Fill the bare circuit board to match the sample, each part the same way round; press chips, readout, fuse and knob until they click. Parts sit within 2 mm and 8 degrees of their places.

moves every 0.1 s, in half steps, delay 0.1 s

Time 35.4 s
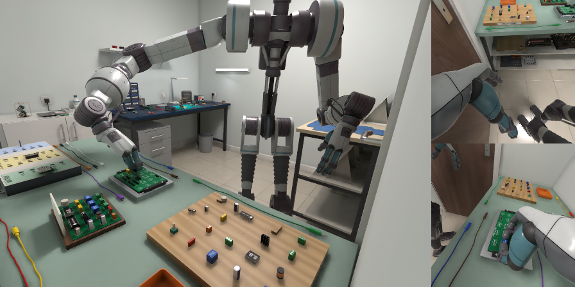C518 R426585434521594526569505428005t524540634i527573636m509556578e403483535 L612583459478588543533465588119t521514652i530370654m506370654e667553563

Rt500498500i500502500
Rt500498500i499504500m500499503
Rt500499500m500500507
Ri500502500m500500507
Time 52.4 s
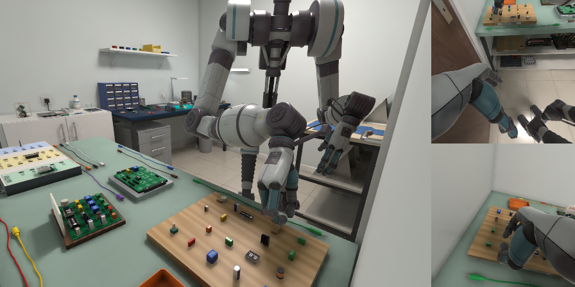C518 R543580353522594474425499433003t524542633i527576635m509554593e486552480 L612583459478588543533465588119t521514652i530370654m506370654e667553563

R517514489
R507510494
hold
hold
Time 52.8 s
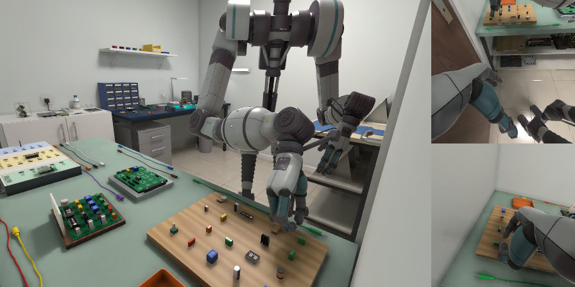C518 R545582352522594474425499433003t524542633i527576635m509554593e489552479 L612583459478588543533465588119t521514652i530370654m506370654e667553563

hold
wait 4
R510506487
R516514476
R516518474
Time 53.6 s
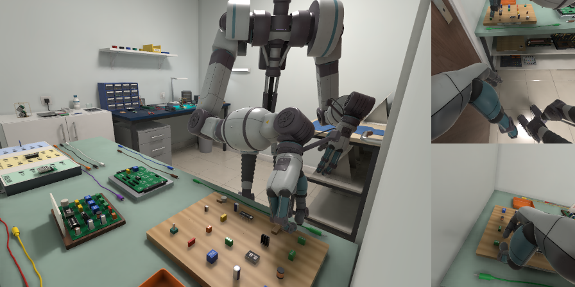C518 R546583350523594473426499433003t524542633i527576635m509554593e491552477 L612583459478588543533465588119t521514652i530370654m506370654e667553563

R508520484502500501500
R505520493
R503518499
R499516502
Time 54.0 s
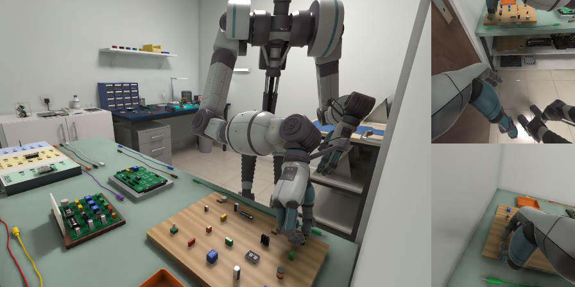C518 R548587347522594474426500433003t524542633i527576635m509554593e493552476 L612583459478588543533465588119t521514652i530370654m506370654e667553563

R499512502t500501500i500498500
R500508500t500505500i500495500
R500506500
Rt500504500i501495500
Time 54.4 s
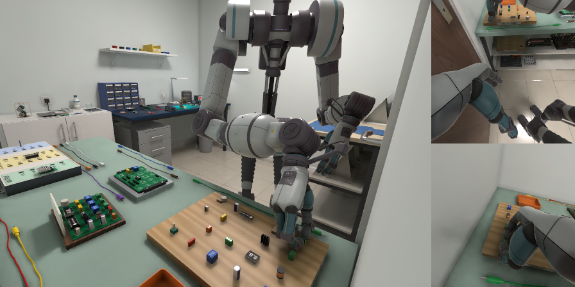C518 R548589348522594474426499433000t524544633i527573635m509554593e493552476 L612583459478588543533465588119t521514652i530370654m506370654e667553563

R500502500t500499500i500499500
Rt501502498i501497498m500500499
Rt501507496i501493496m500499496
Rt501510495i502491495
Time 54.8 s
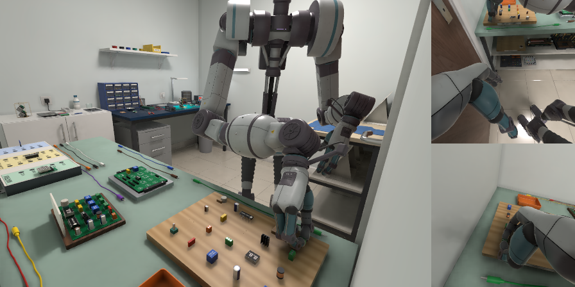C518 R548589348522594474425499433000t525545633i527570635m509554592e493553476 L612583459478588543533465588119t521514652i530370654m506370654e667553563

Rm500500496
Rt501510495i502490495m500500496
Rm500500496
Rm500500496
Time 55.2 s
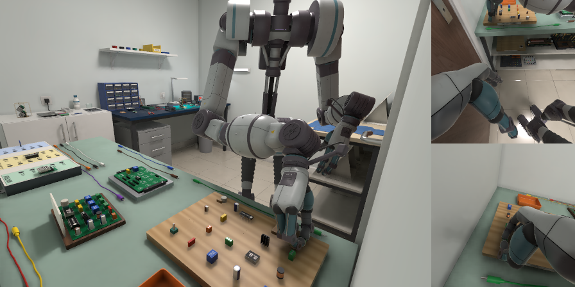C518 R548589348522594474426499433000t525546633i528570635m509554586e493553476 L612583459478588543533465588119t521514652i530370654m506370654e667553563

Rm500500496
hold
Rm500500497
R500498500
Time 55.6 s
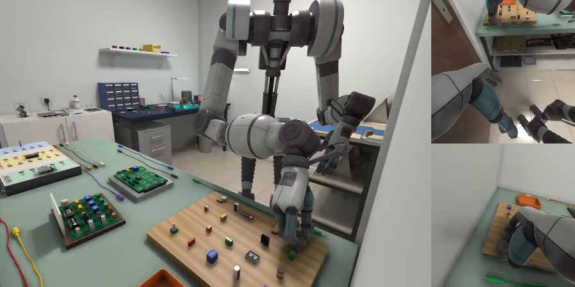C518 R548589348522594474426499433000t525546633i528570635m509554582e493553476 L612583459478588543533465588119t521514652i530370654m506370654e667553563

R500496500m500501498
R500492500
R500488500m500502499
R497478501
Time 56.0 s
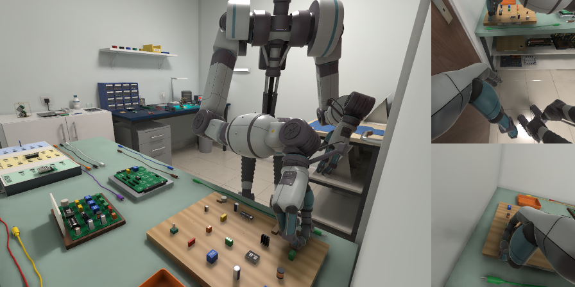C518 R548588348522594474426499433000t524546633i528570635m509555580e493552476 L612583459478588543533465588119t521514652i530370654m506370654e667553563

R497464503e488494493
R481458516e473496502
R457464535e455500523
R427478555e433504551
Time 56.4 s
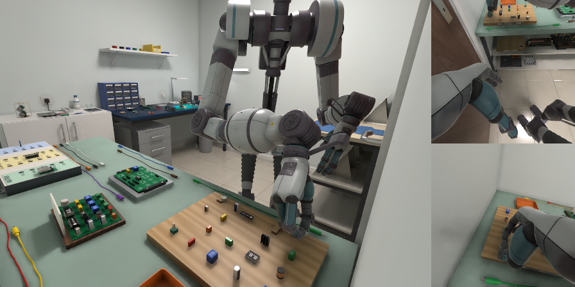C518 R546581350522594474425499433000t524546633i528570635m509556579e488552478 L612583459478588543533465588119t521514652i530370654m506370654e667553563

R407488569e417504571
R394498579e407502584
R393504583e404496592
R393502583e404488592
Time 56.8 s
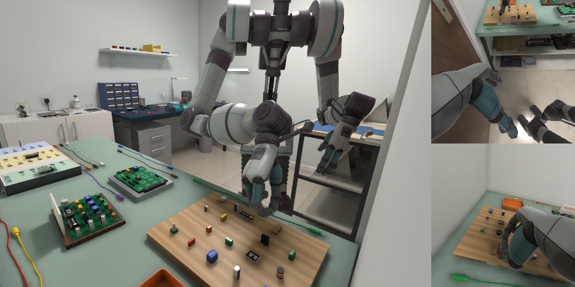C518 R527579364522594474425499433000t524546633i528570635m509556579e470552494 L612583459478588543533465588119t521514652i530370654m506370654e667553563

R392500580e405478594
R393504583e407470597
R393500581500502500500e407460597
R393502583e408452597
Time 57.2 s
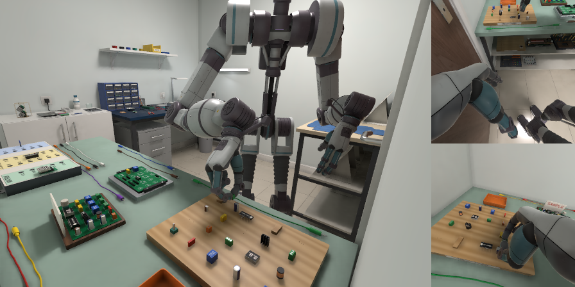C518 R505579381522594473425499433000t524546633i528570635m509556579e451546514 L612583459478588543533466588119t521514652i530370654m506370654e667553563

R393502583e410444600
R393502583e412432599
R393500581e415420598
R393500581e418410595
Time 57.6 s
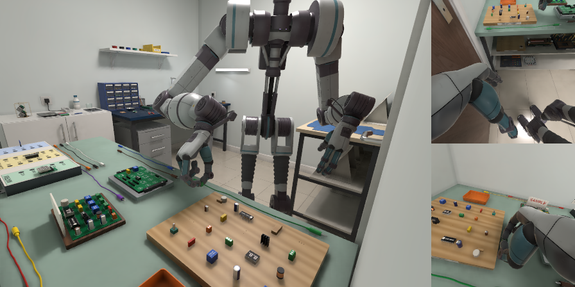C518 R483579398522594473425499434000t524546633i528570635m509556579e432533534 L612583459478588543533466588119t521514652i530370654m506370654e667553563

R393502583e423400592
R398504580e429392584
R404498570
R414502567
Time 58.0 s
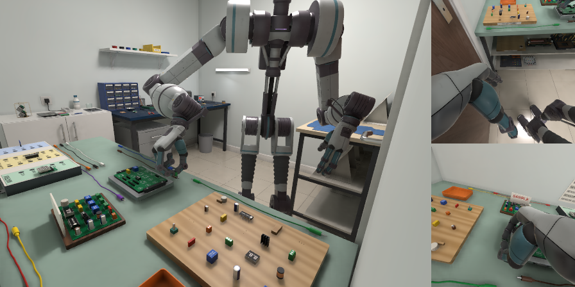C518 R462579414522594473425499434000t524546633i528570635m509556579e418512552 L612582459478588542533466588119t521514652i530370654m506370654e667553563

R420502561
R430502554e467412545
R445506543e479434533
R460508532e489458524
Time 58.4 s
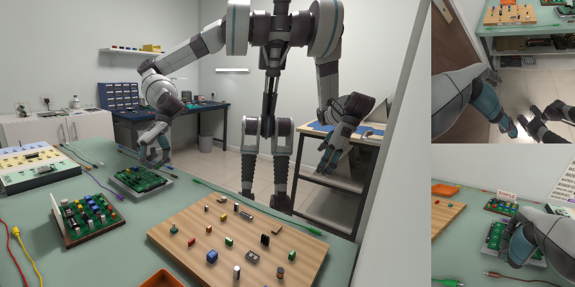C518 R446579426522594473425499433000t524546633i528570635m509556579e411494561 L612583459478588543533466588119t521514652i530370654m506370654e667553563

R474510518
R485512511
R494506504
hold
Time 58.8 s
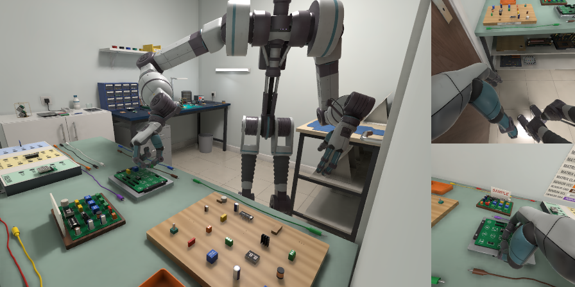C518 R442581430522594473425499433000t524546633i528570635m509556579e411491564 L612583459478588543533465588119t521514652i530370654m506370654e667553563

hold
hold
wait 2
R501498498
hold
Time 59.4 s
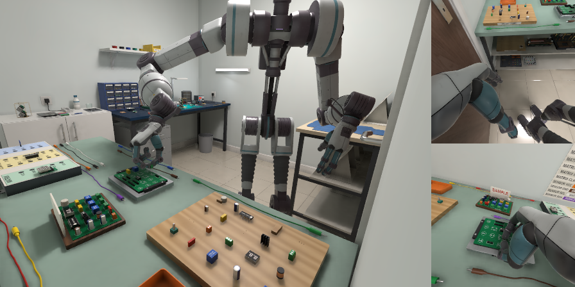C518 R442582430522594474425499434000t524546633i528570635m509556579e411492564 L612583459478588543533465588119t521514652i530370654m506370654e667553563

hold
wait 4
R504506495
R507514492
R507518492
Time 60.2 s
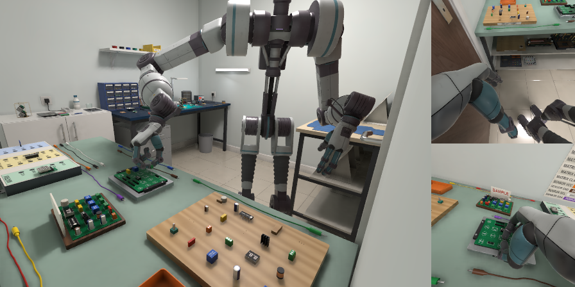C518 R442583429522594474425499434000t524546633i528570635m509556579e411494563 L612583459478588543533465588119t521514652i530370654m506370654e667553563

R504516495
R503512499
R500510500
R500506500
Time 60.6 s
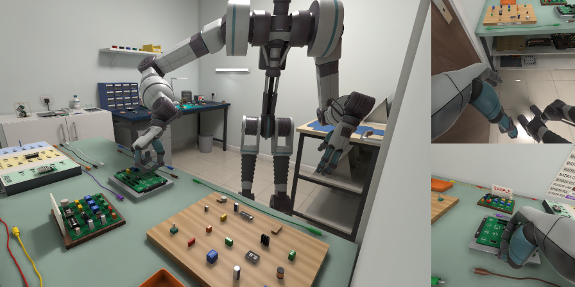C518 R443585428522594474425499434000t524546633i528570635m509556579e413497563 L612583459478588543533465588119t521514652i530370654m506370654e667553563

R500506500
R500506500t502511495
R500506500
hold
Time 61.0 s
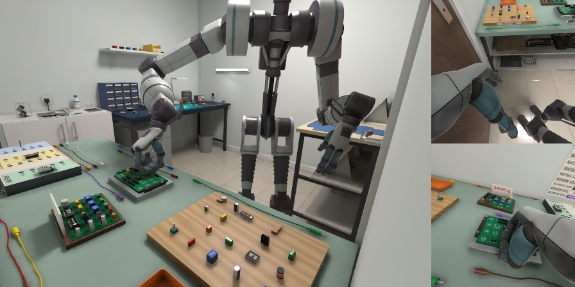C518 R443586428522594473425499434000t525546633i528570635m509556579e413498563 L612583459478588543533465588119t521514652i530370654m506370654e667553563

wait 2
R499504502
R497502503
R497502501
R499502497
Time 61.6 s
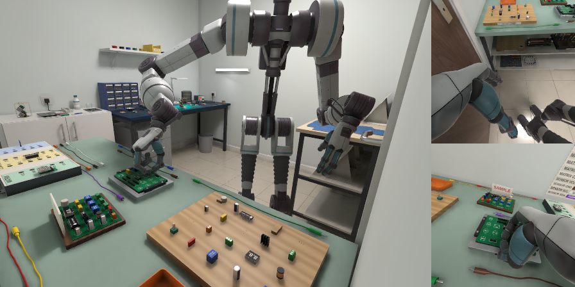C518 R443586428522594474425499434000t525546633i528570635m509556579e413497563 L612583459478588543533465588119t521514652i530370654m506370654e667553563

R501500496e496496494
Re498498495
R503500499
R504500500
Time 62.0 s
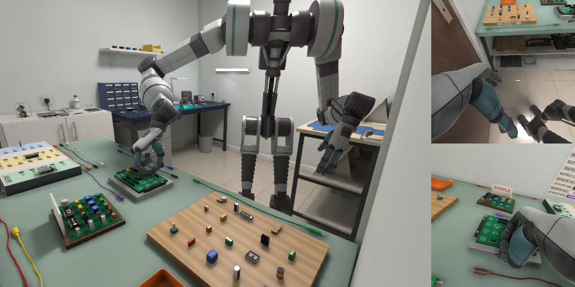C518 R443586428522594474425499434000t524546633i528570635m509556579e413497563 L612583459478588543533465588119t521514652i530370654m506370654e667553563

hold
R504500501
R501500503
R499500504
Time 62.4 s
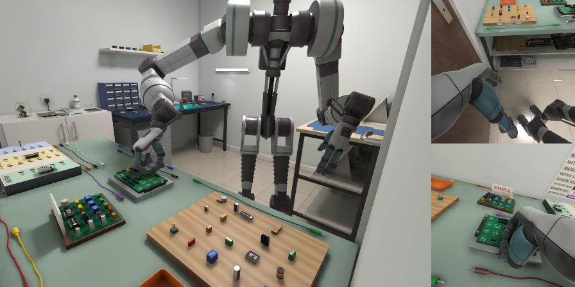C518 R443586428522594473425499434000t524546633i528570635m509556579e413497563 L612583459478588543533465588119t521514652i530370654m506370654e667553563

hold
R497502501
R500502500
R501502498
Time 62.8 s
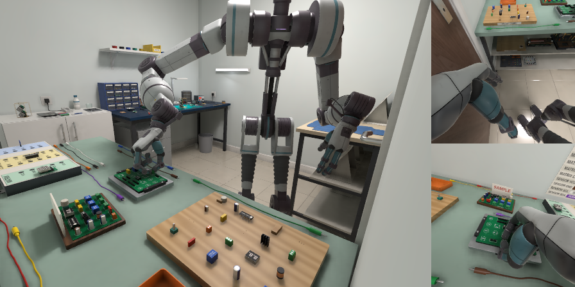C518 R443587428522594474425499434000t525546633i528570635m509556579e413497563 L612583459478588543533465588119t521514652i530370654m506370654e667553563

R501502498
hold
hold
hold
R500502500t501505498i500495498
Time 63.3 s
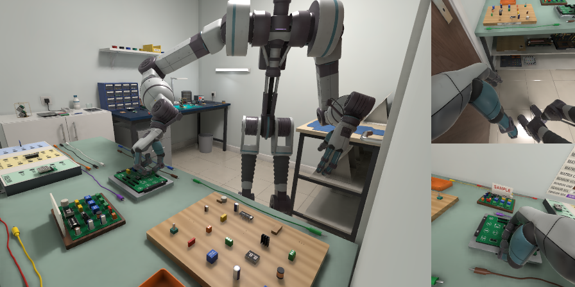C518 R443587428522594474425499434000t525546633i528570635m509556579e413498563 L612583459478588543533465588119t521514652i530370654m506370654e667553563

R500504500t501500500i500499500
Rt500499500i500501500
Rt500499500
Rt500499500i500501500
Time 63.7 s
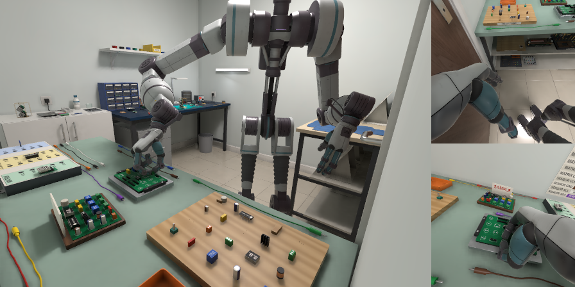C518 R443587428522594474425499434000t525545633i527571636m509556579e413498563 L612583459478588543533465588119t521514652i530370654m506370654e667553563

Rt500498500i500502500
Rt500496500i500504500
hold
R500498500t500499500m500499505
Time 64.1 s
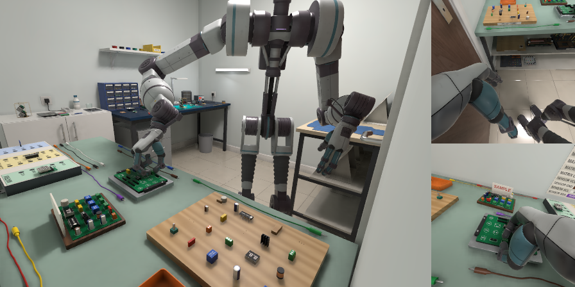C518 R443587428522594474425499434004t524541633i527575636m509556579e413498563 L612583459478588543533465588119t521514652i530370654m506370654e667553563

R500492500m500500507
R500482500i499500500m500500507
R503472499t500499500i499501500m500500507e488476498
R509468493t500497500i499502500m500499506e487478489
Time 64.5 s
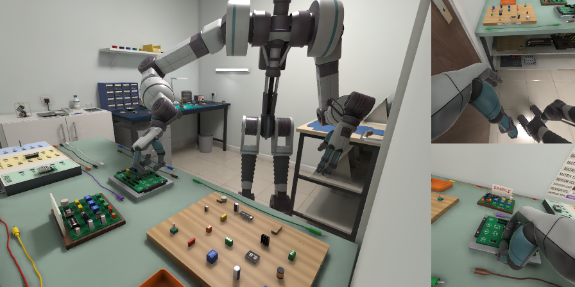C518 R443584428522594473425499434004t524542633i527576636m509555588e412496563 L612583459478588543533465588119t521514652i530370654m506370654e667553563

R519468479m499499505e496502481
R540480462e522560481
R560490444m500500501e539596466
R574498432
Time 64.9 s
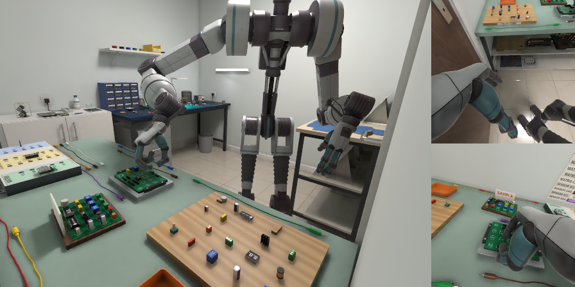C518 R451580421522594474425499434007t524539633i526578636m508554592e415505558 L612583459478588543533465588119t521514652i530370654m506370654e667553563

R579494423
R584500421
R593500414
R600498408e571596399
